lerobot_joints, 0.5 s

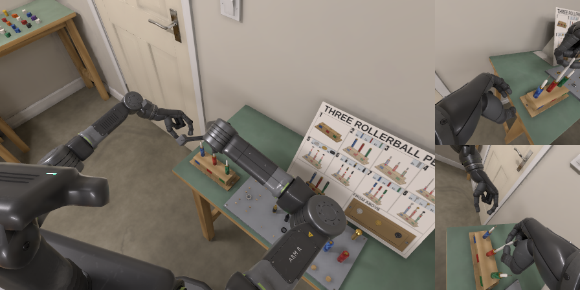R joints 76 31 -68 103 49 -75 45, 546 -51 129, 5 3 -100, 92 38 6, 0, tips 18 36 106, 19 54 108, 7 44 69, -10 41 61, -21 40 55. L joints 67 25 -54 51 104 -64 -11, 614 90 59, -37 -56 -74, -84 54 1, 30, tips 15 -25 124, 23 -69 125, 6 -69 125, -10 -40 66, -21 -39 60. Torso joints 244. Base. Camera 17 -259 868, 57 21 -79, 29 -96 -5
{"right_j1.pos": 76.3, "right_j2.pos": 30.9, "right_j3.pos": -68.4, "right_j4.pos": 103.1, "right_j5.pos": 48.6, "right_j6.pos": -75.0, "right_j7.pos": 45.2, "right_grip.pos": 0, "right_thumb_x.pos": 17.7, "right_thumb_y.pos": 35.6, "right_thumb_z.pos": 106.1, "right_index_x.pos": 18.8, "right_index_y.pos": 53.5, "right_index_z.pos": 108.0, "right_middle_x.pos": 6.7, "right_middle_y.pos": 43.8, "right_middle_z.pos": 68.6, "right_ring_x.pos": -10.3, "right_ring_y.pos": 41.0, "right_ring_z.pos": 61.3, "right_little_x.pos": -21.4, "right_little_y.pos": 40.3, "right_little_z.pos": 55.4, "left_j1.pos": 67.2, "left_j2.pos": 24.5, "left_j3.pos": -53.9, "left_j4.pos": 51.4, "left_j5.pos": 103.7, "left_j6.pos": -64.4, "left_j7.pos": -10.8, "left_grip.pos": 31, "left_thumb_x.pos": 15.0, "left_thumb_y.pos": -24.5, "left_thumb_z.pos": 123.9, "left_index_x.pos": 23.3, "left_index_y.pos": -69.3, "left_index_z.pos": 125.1, "left_middle_x.pos": 5.8, "left_middle_y.pos": -69.4, "left_middle_z.pos": 124.8, "left_ring_x.pos": -9.9, "left_ring_y.pos": -40.2, "left_ring_z.pos": 66.4, "left_little_x.pos": -21.0, "left_little_y.pos": -39.3, "left_little_z.pos": 59.9, "t1.pos": 244.4, "forward.pos": 0.0, "left.pos": 0.0, "turn_left.pos": 0.0}

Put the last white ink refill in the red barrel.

{"right_j1.pos": 75.6, "right_j2.pos": 32.4, "right_j3.pos": -69.6, "right_j4.pos": 105.4, "right_j5.pos": 46.1, "right_j6.pos": -72.6, "right_j7.pos": 47.2, "right_grip.pos": 0, "right_thumb_x.pos": 18.2, "right_thumb_y.pos": 38.1, "right_thumb_z.pos": 105.1, "right_index_x.pos": 18.9, "right_index_y.pos": 52.4, "right_index_z.pos": 106.6, "right_middle_x.pos": 6.7, "right_middle_y.pos": 43.8, "right_middle_z.pos": 68.5, "right_ring_x.pos": -10.5, "right_ring_y.pos": 41.1, "right_ring_z.pos": 61.1, "right_little_x.pos": -21.4, "right_little_y.pos": 40.1, "right_little_z.pos": 55.6, "left_j1.pos": 67.2, "left_j2.pos": 24.5, "left_j3.pos": -53.9, "left_j4.pos": 51.4, "left_j5.pos": 103.7, "left_j6.pos": -64.4, "left_j7.pos": -10.8, "left_grip.pos": 31, "left_thumb_x.pos": 15.2, "left_thumb_y.pos": -24.3, "left_thumb_z.pos": 123.9, "left_index_x.pos": 23.5, "left_index_y.pos": -69.3, "left_index_z.pos": 125.0, "left_middle_x.pos": 5.8, "left_middle_y.pos": -69.5, "left_middle_z.pos": 124.9, "left_ring_x.pos": -9.9, "left_ring_y.pos": -40.2, "left_ring_z.pos": 66.5, "left_little_x.pos": -21.6, "left_little_y.pos": -39.3, "left_little_z.pos": 60.1, "t1.pos": 244.2, "forward.pos": -0.1, "left.pos": -0.1, "turn_left.pos": 0.0}
